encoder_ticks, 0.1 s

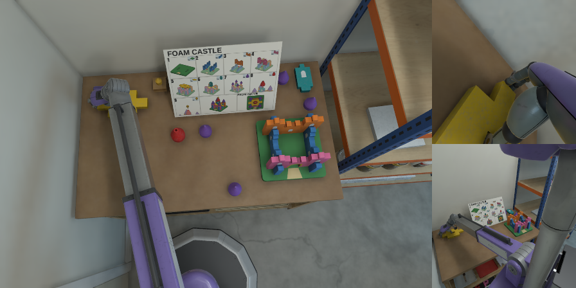R joints 8 79 298 37 -61 -90, 883 -11 837, 21 -10 -97, 41 91 0, 82, tips 15 -3 122, 24 93 122, 6 94 123, -8 31 78, -18 32 70. Torso joints 680. Base. Camera 216 -198 2004, 25 -12 -96, -44 -90 0
2134,2952,298,2465,1354,1019,82,15,-3,122,24,93,122,6,94,123,-8,31,78,-18,32,70,680,0,0,2048

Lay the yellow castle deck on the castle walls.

2133,2956,297,2463,1351,1022,65,16,15,122,23,81,123,6,89,123,-8,31,74,-17,31,67,680,0,0,2048
